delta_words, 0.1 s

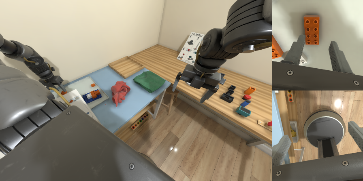R 228 307 258, 0 100 0, 84 0 -54, 110. L -562 501 454, 1 100 0, 100 -1 4, 46. Base. Camera 570, 0 74 67, 100 0 0

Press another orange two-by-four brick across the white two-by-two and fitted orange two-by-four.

R right 0 L left 18 down 5 away 2 ccw 5 B500500500
